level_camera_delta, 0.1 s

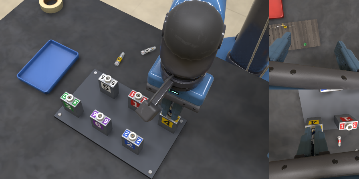R 77 509 254, 0 100 0, -88 0 47, 9. L 266 457 115, -37 86 -35, -64 4 77, 94. Camera 595, 1 86 51, 100 -1 0

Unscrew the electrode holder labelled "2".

R501500501500500500515 L500500500
